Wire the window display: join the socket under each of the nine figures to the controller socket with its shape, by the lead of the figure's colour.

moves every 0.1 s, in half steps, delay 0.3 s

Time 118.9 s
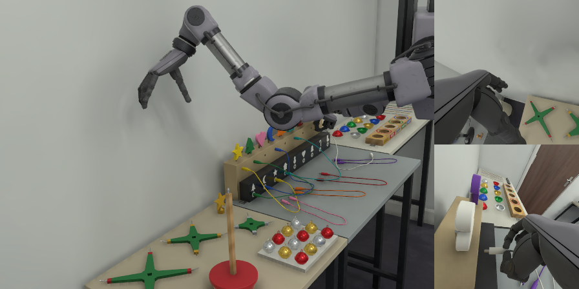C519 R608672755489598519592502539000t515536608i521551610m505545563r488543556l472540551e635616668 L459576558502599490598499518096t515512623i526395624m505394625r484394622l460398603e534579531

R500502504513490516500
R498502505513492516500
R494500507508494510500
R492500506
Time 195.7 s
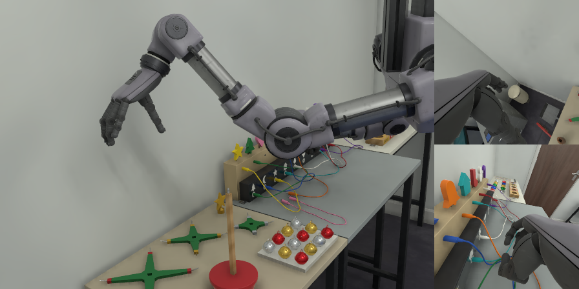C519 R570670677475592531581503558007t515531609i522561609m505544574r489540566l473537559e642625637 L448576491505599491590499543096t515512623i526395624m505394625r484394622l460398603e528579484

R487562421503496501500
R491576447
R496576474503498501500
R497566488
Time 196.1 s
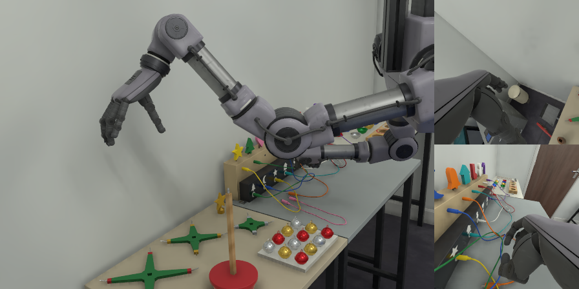C519 R567676657473591532579502561007t515531609i522561609m505544574r489540566l473537559e639637610 L448576491505599491590500543096t515512623i526395624m505394625r484394622l460398603e528579484

R499554492501498502500
R501540493501498502500
R503526497501498502500
R501516497501498502500
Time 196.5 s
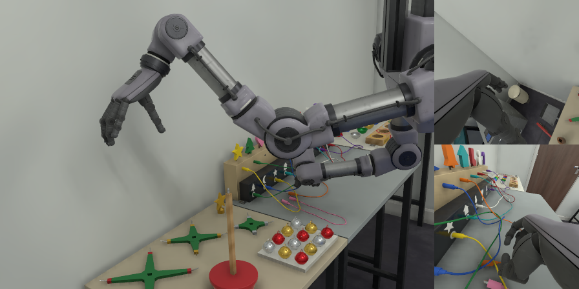C519 R566690652472590534579501562007t515531609i522561609m505544574r489540566l473537559e637640598 L448576491505599491590499543096t515512623i526395624m505394625r484394622l460398603e528579484

R499508498
hold
hold
R497510503
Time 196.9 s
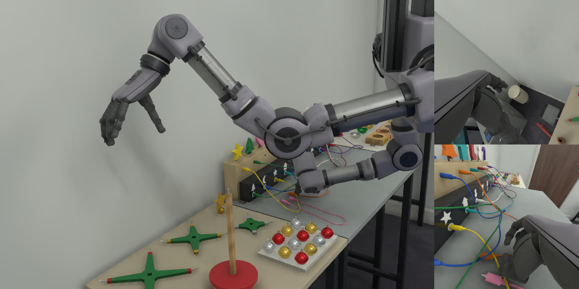C519 R566695651470589534578502563007t515531609i522561609m505544574r489540566l473537559e637640596 L448576491505599491590499543096t515512623i526395624m505394625r484394622l460398603e528579484

R494520507500498500500
R492522508
R492518506
R492514506
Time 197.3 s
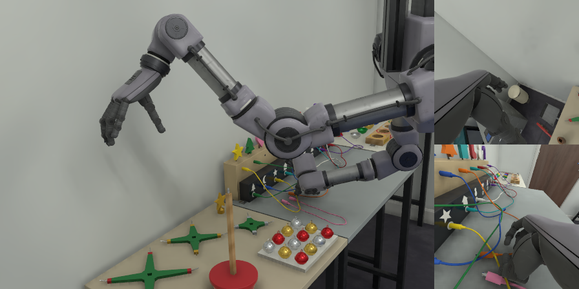C519 R566697651470589534578502563007t515531609i522561609m505544574r489540566l473537559e637640596 L448576491505599491590499543096t515512623i526395624m505394625r484394622l460398603e528579484

R490514506500498500500
R487512505
R487504505
R490502506
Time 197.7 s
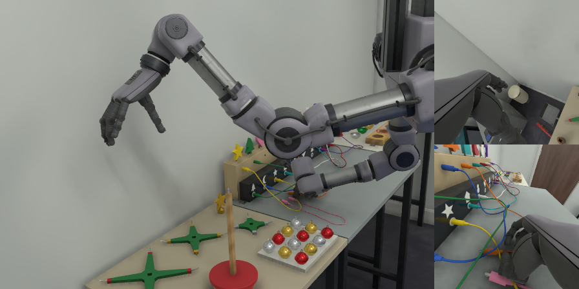C519 R564700652470589534577502564006t516532608i522561609m505544574r489540566l473537559e635640597 L448576491505599491590499543096t515512623i526395624m505394625r484394622l460398603e528579484

R493502505t499498501
hold
R498502501t499497501
Rt499497502
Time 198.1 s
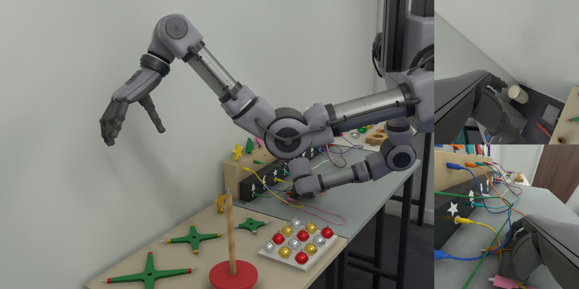C519 R562701654470589533576502565005t516533607i522561609m505544574r489540566l473537559e632641597 L448576491505599491590499543096t515512623i526395624m505394625r484394622l460398603e528579484

hold
Rt500497502
Rt500497502
hold
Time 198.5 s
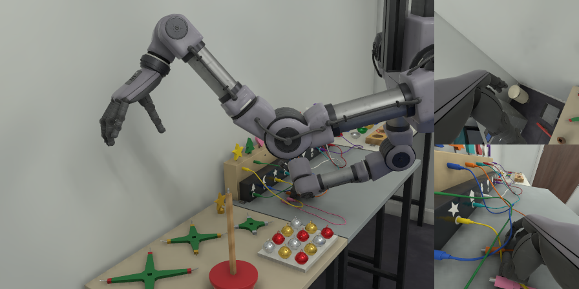C519 R562701654470589533576502565005t515532607i522561609m505544574r489540566l473537559e632641598 L448576491505599491590499543096t515512623i526395624m505394625r484394622l460398603e528579484

Rt500496502
Rt500496503
hold
hold
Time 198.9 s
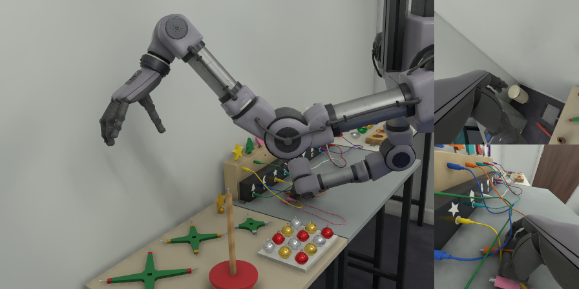C519 R562701654470589533576502565006t516532608i522561609m505544574r489540566l473537559e632641598 L448576491505599491590499543096t515512623i526395624m505394625r484394622l460398603e528579484

Rt499497502
hold
Rt499502501i500497500
R497506499t500504500i500495500
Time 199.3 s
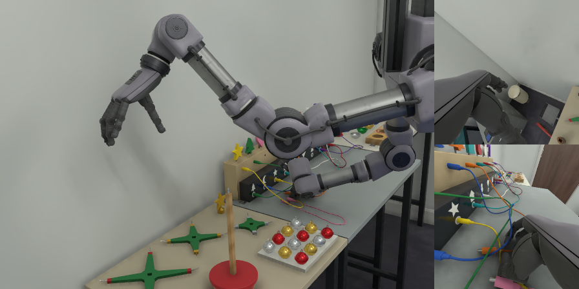C519 R562701654470589533576502565006t516531608i522561609m505544574r489540566l473537559e632641598 L448576491505599491590499543096t515512623i526395624m505394625r484394622l460398603e528579484

Rt500504500
R501508502t500503500i500495500
Ri500495500
Rt499502501i499495500
Rt499502501i499495500
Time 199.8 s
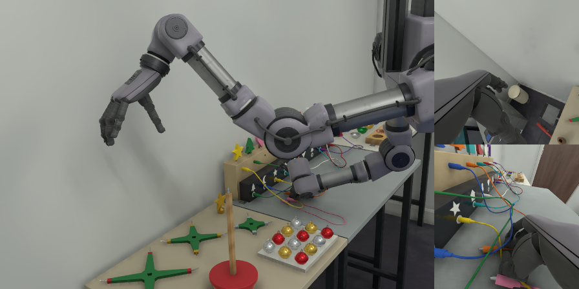C519 R561701653469589533576502565001t516535608i522557609m505544574r489540566l473537559e632641597 L448576491505599491590500543096t515512623i526395624m505394625r484394622l460398603e528579484

Rt499503501i499495499
Ri499495499
Rt499503501
R504506500t499504501
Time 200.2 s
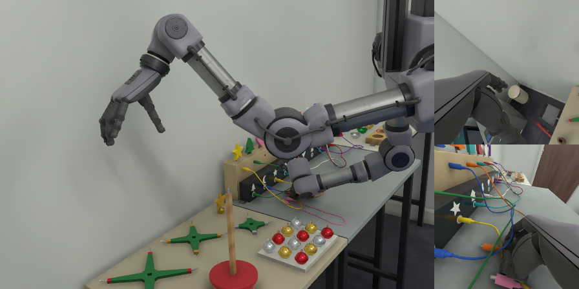C519 R561701654469589533576502565000t516536607i521551610m505544574r489540566l473537559e632641598 L448576491505599491590500543096t515512623i526395624m505394625r484394622l460398603e528579484

Rt500502500i500497498m500500499r500500499
R508506499t500505498i500495496m500500497r500500497l500500498
R512506497t500507497i499492494
R517504493m500500497r500500497l500500497
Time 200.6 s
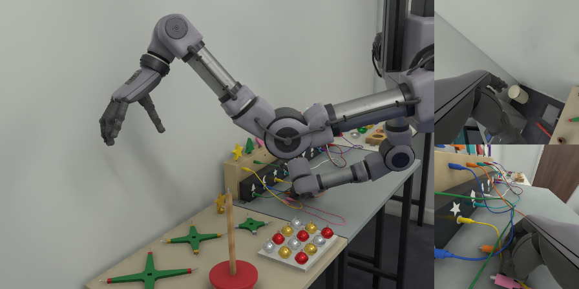C519 R561701654469589533576502565000t516536608i521549610m505544574r489540566l473537559e632641597 L448576491505599491590500543096t515512623i526395624m505394625r484394622l460398603e528579484

R521502489m500500497r500500497
R527500487m500500497l500500498
R534500484m500500497r500500497l500500498
R547500478m500500497l500500498
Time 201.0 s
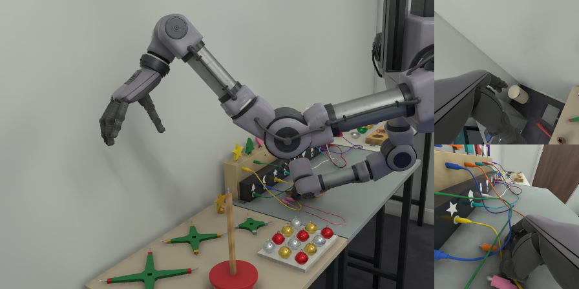C519 R563701653470589533576502564000t516537608i521549610m505544571r489540563l473537556e633641597 L448576491505599491590499543096t515512623i526395624m505394625r484394622l460398603e528579484

R551500477t500504499i500495497m500500497r500501497l500501498
R538502482t500502499i500496497m500500497l500501498
R520500492r500501499l500501499
R511500495t500503499m500501500l500501500
